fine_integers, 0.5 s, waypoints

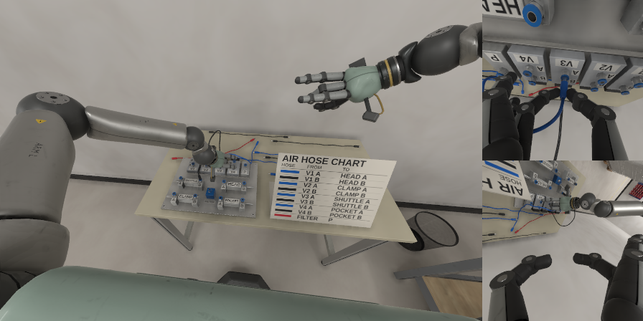R 560 -146 1315, 20 76 -62, -51 62 60, 30, tips 0 -25 129, 23 100 131, 0 23 130, -23 103 129. L 627 166 953, 56 -3 -83, 0 100 -4, 7, tips 0 14 144, 23 -78 145, 0 -10 146, -23 -79 145. Base. Head 6 49. Camera 133 7 1555, 65 7 -76, 10 -99 0
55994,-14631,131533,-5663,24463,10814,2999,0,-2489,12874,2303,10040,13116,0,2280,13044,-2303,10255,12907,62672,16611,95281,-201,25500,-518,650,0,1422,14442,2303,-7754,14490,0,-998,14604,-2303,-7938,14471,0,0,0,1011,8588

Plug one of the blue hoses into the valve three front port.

55996,-14661,131496,-5657,24471,10815,3026,0,-2508,12866,2303,10316,12842,0,2348,13102,-2303,10251,12968,62615,16654,95124,-191,25518,-516,0,0,-1078,13042,2303,-7854,14490,0,2602,12204,-2303,-7838,14471,-19,-4,0,1025,8564
